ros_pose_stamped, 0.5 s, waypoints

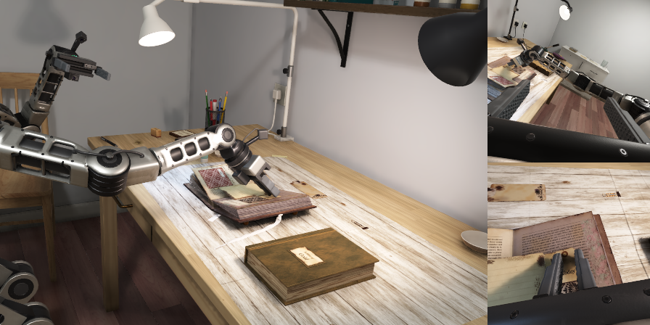R 723 -390 59, 66 -24 -71, -6 -96 27, 18. L 384 62 303, 12 -99 -7, -96 -14 24, 110. Camera 31 -1240 516, 54 77 -33, 83 -55 7
right_pose: {position: {x: 0.7234, y: -0.3904, z: 0.0587}, orientation: {x: 0.924, y: 0.020, z: 0.354, w: 0.139}}
right_gripper: {position: 0.0185}
left_pose: {position: {x: 0.3840, y: 0.0620, z: 0.3033}, orientation: {x: 0.603, y: -0.414, z: 0.453, w: 0.510}}
left_gripper: {position: 0.1100}

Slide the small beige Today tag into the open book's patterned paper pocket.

right_pose: {position: {x: 0.7089, y: -0.3901, z: 0.0589}, orientation: {x: 0.925, y: 0.020, z: 0.354, w: 0.139}}
left_pose: {position: {x: 0.3841, y: 0.0619, z: 0.3033}, orientation: {x: 0.603, y: -0.414, z: 0.453, w: 0.510}}
